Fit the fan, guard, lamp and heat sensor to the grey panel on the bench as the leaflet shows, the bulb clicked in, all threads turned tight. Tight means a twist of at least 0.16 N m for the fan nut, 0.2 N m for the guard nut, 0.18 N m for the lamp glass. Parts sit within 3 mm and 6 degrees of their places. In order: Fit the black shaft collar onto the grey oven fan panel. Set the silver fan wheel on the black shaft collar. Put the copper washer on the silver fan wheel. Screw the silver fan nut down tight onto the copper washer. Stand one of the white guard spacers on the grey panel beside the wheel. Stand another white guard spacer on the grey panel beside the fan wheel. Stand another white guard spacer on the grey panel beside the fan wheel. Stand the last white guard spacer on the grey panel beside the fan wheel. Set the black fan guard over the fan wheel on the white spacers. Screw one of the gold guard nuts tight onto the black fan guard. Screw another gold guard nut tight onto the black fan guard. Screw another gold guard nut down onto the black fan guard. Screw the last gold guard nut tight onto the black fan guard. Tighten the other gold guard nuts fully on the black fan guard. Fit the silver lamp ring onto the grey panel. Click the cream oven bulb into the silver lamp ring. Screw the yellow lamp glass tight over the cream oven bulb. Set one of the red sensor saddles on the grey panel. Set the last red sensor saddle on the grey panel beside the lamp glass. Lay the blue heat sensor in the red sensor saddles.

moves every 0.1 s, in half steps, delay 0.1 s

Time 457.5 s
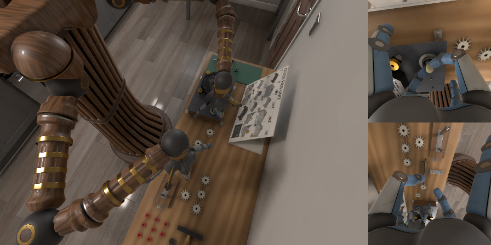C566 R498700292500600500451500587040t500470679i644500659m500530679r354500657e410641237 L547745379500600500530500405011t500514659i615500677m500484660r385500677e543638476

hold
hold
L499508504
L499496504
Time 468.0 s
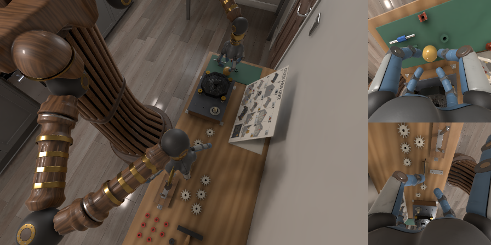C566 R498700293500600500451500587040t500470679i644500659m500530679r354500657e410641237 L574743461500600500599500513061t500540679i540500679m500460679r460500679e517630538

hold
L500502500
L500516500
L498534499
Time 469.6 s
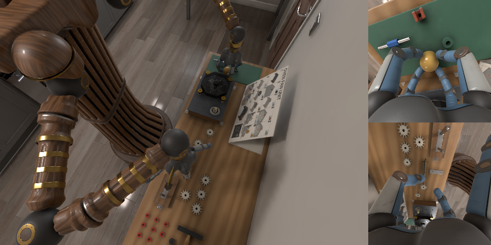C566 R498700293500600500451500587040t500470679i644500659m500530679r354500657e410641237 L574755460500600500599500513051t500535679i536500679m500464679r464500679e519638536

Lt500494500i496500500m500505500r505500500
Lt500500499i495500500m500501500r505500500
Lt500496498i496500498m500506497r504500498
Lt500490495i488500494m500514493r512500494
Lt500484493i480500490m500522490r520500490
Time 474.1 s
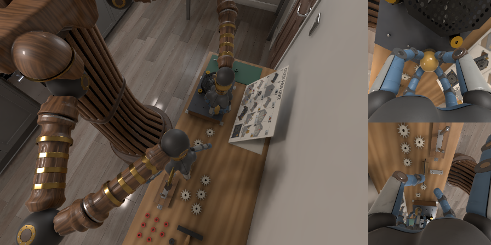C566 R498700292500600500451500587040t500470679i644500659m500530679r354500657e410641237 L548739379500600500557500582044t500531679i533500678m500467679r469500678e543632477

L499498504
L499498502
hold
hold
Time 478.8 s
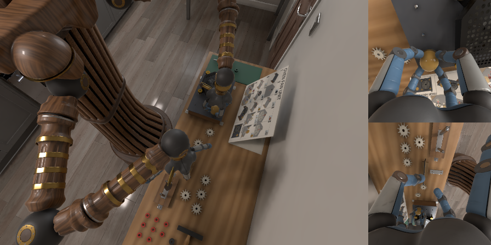C566 R498700292500600500451500587040t500470679i644500659m500530679r354500657e410641237 L548740379500600500481500598048t500534680i536501679m501466679r468500678e543626475

Lt500505499i505499500m499495500r495500500
Li506499500m499496500r495500500
Lt500501500i503499500m499498500
L499498504500498500500i499499500
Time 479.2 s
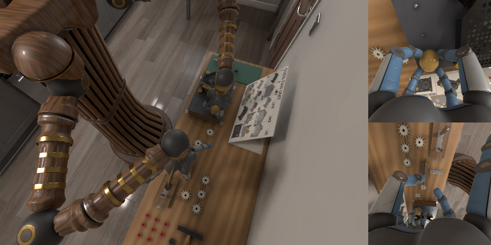C566 R498700292500600500451500587040t500470679i644500659m500530679r354500657e410641237 L548740379500600500481500598058t500539679i541501679m501462679r463501678e543627474

L499498504500470500500
L499498502500432500500
L497498501500410500500i499500500
L497498501500406500500
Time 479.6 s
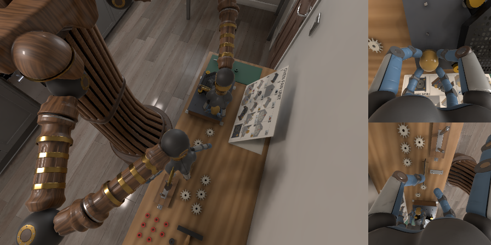C566 R498700292500600500451500587040t500470679i644500659m500530679r354500657e410641237 L548740379500600500457500590058t500539679i539500679m500461679r462501678e543627474

L497498503500404500500
L499498504500404500500
L499500504500404500500
L499500502500404500500
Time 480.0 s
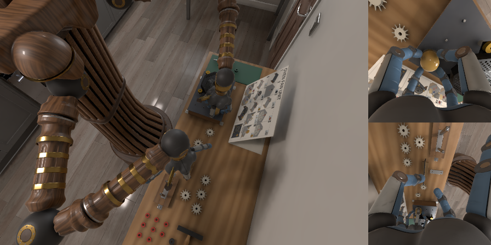C566 R498700292500600500451500587040t500470679i644500659m500530679r354500657e410641237 L548740379500600501405499530058t500538679i539500679m500461679r462501678e543627474

L499498502500404500500e500514504
L499498504498404499500
L497500503498406499500
L496498500500406500500
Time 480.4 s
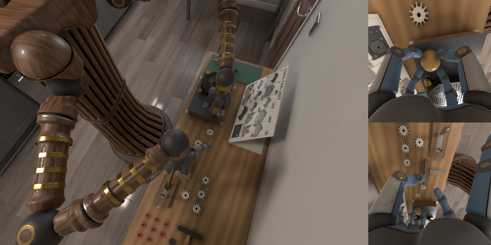C566 R498700292500600500451500587040t500470679i644500659m500530679r354500657e410641237 L548740379500600500409500459058t500539679i539500679m500461679r462501678e543629476

L497496501500404500500
L499498502500404500500
L499500502500404500500
L499498504500404500500
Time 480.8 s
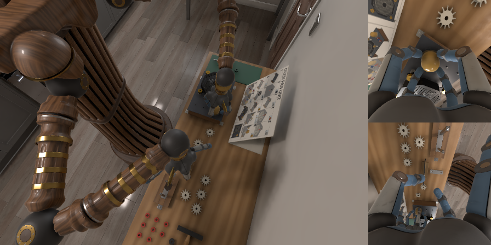C566 R498700292500600500451500587040t500470679i644500659m500530679r354500657e410641237 L548740379499600500460500408058t500539679i539500679m500461679r462501678e543629476

L497498503500406500500
L497498503500406500500
L499500502501408498500
L499500502501408498500
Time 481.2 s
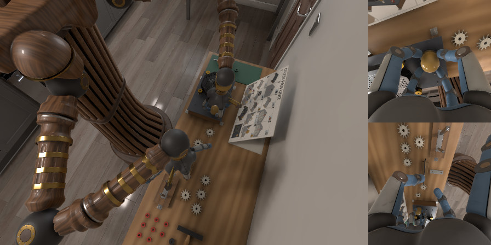C566 R498700292500600500451500587040t500470679i644500659m500530679r354500657e410641237 L548740379499600500530500405058t500539679i539500679m500461679r462501678e543630476

L497498503500408500500
L497498503500410500500
L499498504500410500500
L499498502500408500500
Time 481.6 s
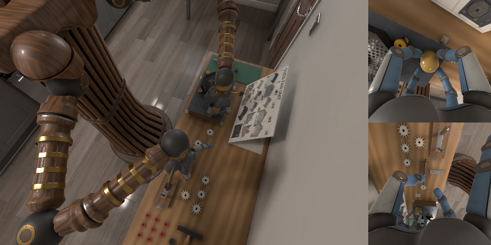C566 R498700292500600500451500587040t500470679i644500659m500530679r354500657e410641237 L548740379500600500584500446058t500539679i539500679m500461679r462501678e543631476

L499500502500406500500
L497500501500404500500
L497498503500404500500
L497498503500406500500
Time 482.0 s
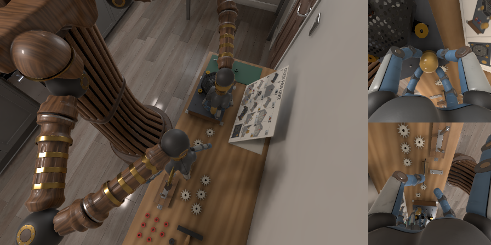C566 R498700292500600500451500587040t500470679i644500659m500530679r354500657e410641237 L548740379500600500599500516058t500539679i539500679m500461679r462501678e543632477

L499498502500406500500
L499498502500404500500
L499498502500404500500
L499498504500408500500
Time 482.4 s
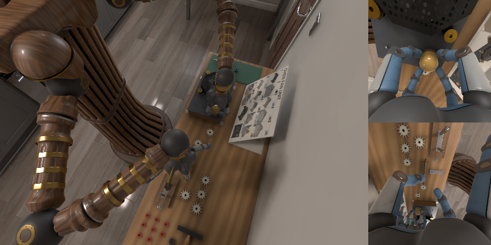C566 R498700292500600500451500587040t500470679i644500659m500530679r354500657e410641237 L548740379500600500570500571058t500539679i539500679m500461679r462501678e543633477

L499500504500440500500
hold
hold
Lt500497499i498500500m500502500r501499500
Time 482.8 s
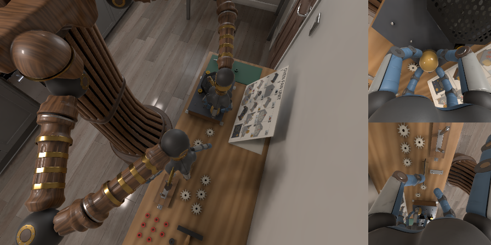C566 R498700292500600500451500587040t500470679i644500659m500530679r354500657e410641237 L548740379500600500532500595058t500538679i539500679m500461679r462501678e543634477

Lt500494499i496500500m500505500r504499500
Li496500500
Lt500496500i495500500m500505500r504500500
Lt500499500i500501500m500505500r504500500
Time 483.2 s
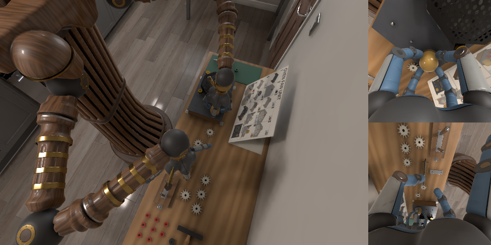C566 R498700292500600500451500587040t500470679i644500659m500530679r354500657e410641237 L548740379500600500533500595049t500533679i536500679m500465679r465500678e543634477

Lt500501500i501500500m499500500r504500500
L499498502r504500501
Lm500499499r504500500
Lt500498499i496500499m500505498r503500499
Lt500490496i484500494m500516493r513500493
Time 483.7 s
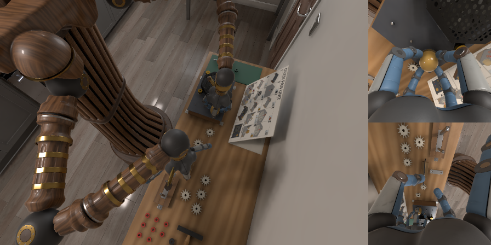C566 R498700292500600500451500587040t500470679i644500659m500530679r354500657e410641237 L548740379500600500533500595049t500534679i537500679m500465679r469500679e543634477

Lt500483492i474500488m500526488r523500487
Lt500481491i471500485m500529485r527500485
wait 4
L498496506
hold
hold
L499496504501540498500
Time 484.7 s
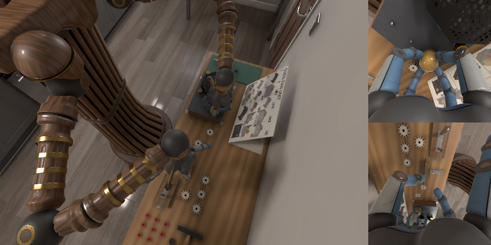C566 R498700292500600500451500587040t500470679i644500659m500530679r354500657e410641237 L548740379500600500533500594044t500531678i534500678m499468678r471500678e543634478

L499496504501580498500
L498496506500594500500
L498496506500596500500
L500496506500598500500
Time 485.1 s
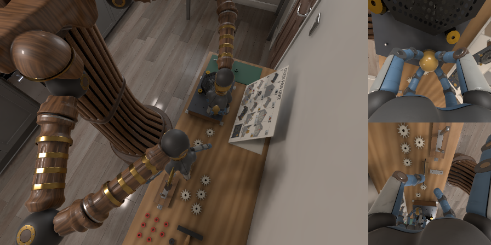C566 R498700292500600500451500587040t500470679i644500659m500530679r354500657e410641237 L547740379500600500578500563044t500531678i534499678m499468678r470500678e543633477

L500496506500598500500i473502486m502529485r526499486
L500496506500598500500
L502496507501596498500
L502496507501596498500
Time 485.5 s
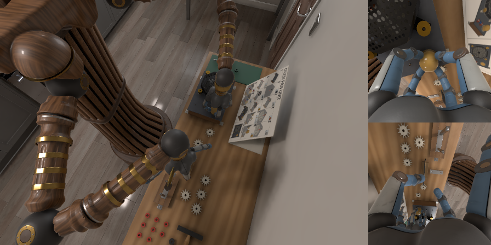C566 R498700292500600500451500587040t500470679i644500659m500530679r354500657e410641237 L547740379500600500599500485044t500531678i534499678m499468678r470500678e543631476

L502496507500598500500
L504496508500598500500
L504496508501596498500
L504496508499596497500
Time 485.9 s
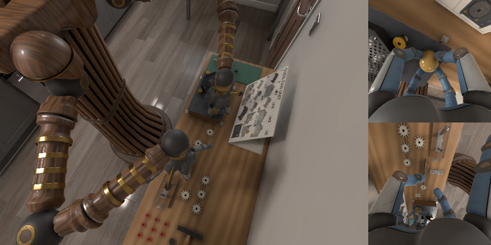C566 R498700292500600500451500587040t500470679i644500659m500530679r354500657e410641237 L547740379499600500570500429044t500531678i534500678m498468678r470500678e543630476

L504496506500596500500m503528485r527498485
L506496507500596500500
L506496507501596498500
L506496507499598497500
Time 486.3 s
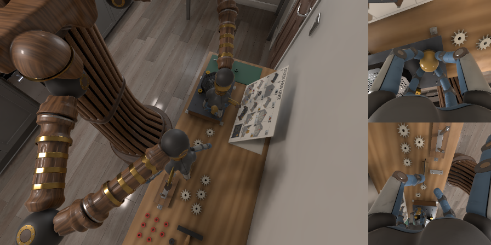C566 R498700292500600500451500587040t500470679i644500659m500530679r354500657e410641237 L547740379499600500496500400044t500532678i534500678m499468678r470500678e543629476

L507496505499598497500
L507496505501596498500
L506496502501596498500
L506496502500596500500
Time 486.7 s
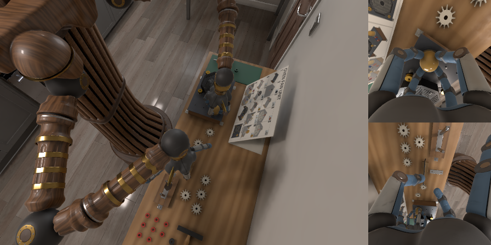C566 R498700293500600500451500587040t500470679i644500659m500530679r354500657e410641237 L547740379499600500430500428044t500532678i534501678m499469678r470500678e543628475

L506496502500596500500
L504496501499598497500
L504496501499598497500
L504496501500596500500e500506494
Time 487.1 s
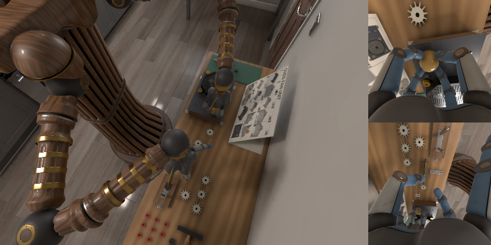C566 R498700293500600500451500587040t500470679i644500659m500530679r354500657e410641237 L547740380500600500400500494044t500532678i534501678m500469678r470500678e543627475

L502496501500596500500m502527486r526497486
L502496501498596499500
L502496501499598497500
L500496500499598497500
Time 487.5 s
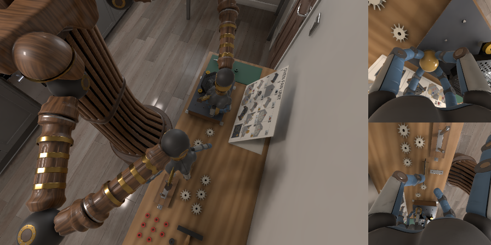C566 R498700292500600500451500587040t500470679i644500659m500530679r354500657e410641237 L547741380500600500421500562044t500532678i535501678m501469678r471500678e543628475

L500496500500596500500
L499496502500596500500
L499496502500574500500t499481490i473499486r525499486
L499496504500534500500
